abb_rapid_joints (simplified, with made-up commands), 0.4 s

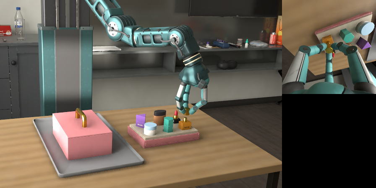R joints -27 43 55 10 -67 161, 579 264 104, -9 -9 -99, -71 -70 12, 15, tips 0 -16 152, 14 8 152, -15 8 152. Torso joints 687. Base. Camera 1623 -352 514, -88 38 -29, 38 92 5
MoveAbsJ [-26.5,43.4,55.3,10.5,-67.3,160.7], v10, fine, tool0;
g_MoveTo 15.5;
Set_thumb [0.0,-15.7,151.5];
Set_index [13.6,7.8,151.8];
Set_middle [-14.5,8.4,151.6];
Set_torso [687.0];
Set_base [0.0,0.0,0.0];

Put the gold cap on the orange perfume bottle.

MoveAbsJ [-26.5,43.3,53.5,10.8,-65.3,160.1], v30, fine, tool0;
g_MoveTo 0.9;
Set_thumb [0.0,-6.0,146.8];
Set_index [0.5,0.3,144.7];
Set_middle [-1.4,0.9,144.6];
Set_base [-0.1,0.0,0.0];
